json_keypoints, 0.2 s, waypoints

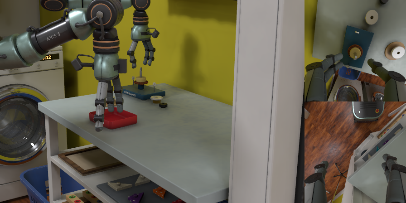R 518 -194 159, 0 0 -100, 0 100 0, 126, tips 0 -75 146, 12 74 147, -12 74 147. L 436 602 126, 0 0 -100, -50 -87 0, 59, tips 0 39 145, 12 -37 146, -12 -37 147. Base. Camera 816 -1285 503, -17 95 -27, 98 17 0
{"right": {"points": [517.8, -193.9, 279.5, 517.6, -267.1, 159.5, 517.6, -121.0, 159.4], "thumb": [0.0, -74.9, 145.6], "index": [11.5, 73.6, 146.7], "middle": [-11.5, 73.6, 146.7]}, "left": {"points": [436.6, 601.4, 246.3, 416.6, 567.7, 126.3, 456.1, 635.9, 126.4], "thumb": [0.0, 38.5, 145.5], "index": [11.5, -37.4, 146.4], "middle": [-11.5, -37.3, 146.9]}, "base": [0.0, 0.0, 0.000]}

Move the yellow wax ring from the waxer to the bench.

{"right": {"points": [517.8, -194.1, 279.4, 517.7, -267.2, 159.4, 517.7, -121.1, 159.4]}, "left": {"points": [437.1, 600.4, 224.7, 419.5, 570.7, 104.7, 454.2, 630.7, 104.8], "thumb": [0.0, 34.2, 145.4], "index": [11.5, -33.0, 146.4], "middle": [-11.5, -32.9, 146.8]}, "base": [-0.1, 0.0, 0.000]}
